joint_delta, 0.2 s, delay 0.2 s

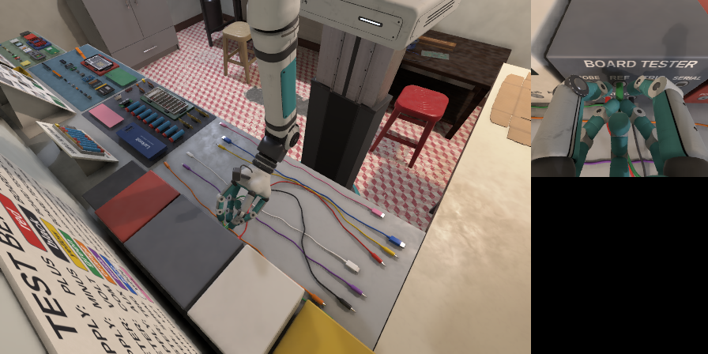R joints -15 74 114 7 -64 145, 587 114 99, 82 10 -56, -38 -64 -67, 22, tips 0 -29 146, 28 -9 147, 5 5 146, 12 -17 93, -6 -4 145. Torso joints 940. Base. Camera 717 393 669, -40 -44 -80, -72 70 -3

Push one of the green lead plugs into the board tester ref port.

R500500502500497501502i500500500m502504500r500500500l496502500 B500500500
